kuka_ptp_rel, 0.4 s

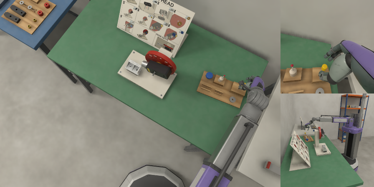R joints 29 92 209 4 -48 21, 798 -366 156, 28 18 -94, 69 -72 6, 40, tips 15 20 122, 24 75 123, 6 75 123, -9 32 78, -18 32 70. Torso joints 669. Base. Camera 391 123 1201, 27 4 -96, 11 -99 -1

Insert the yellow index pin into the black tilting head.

PTP_REL {A1 0.06, A2 -0.02, A3 0.4, A4 0.09, A5 0.00, A6 -0.08}
GRIP(40.5)
SET_base({forward 0.7, left -7.1, turn_left 0.01})
